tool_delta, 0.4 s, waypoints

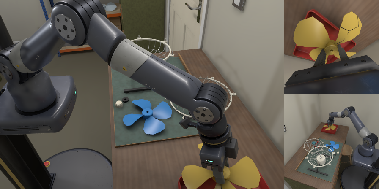R 187 522 305, 27 95 -14, 48 0 88, 40. Base. Camera 1465, -3 64 77, 100 4 0

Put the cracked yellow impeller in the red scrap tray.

R464459530501500503491
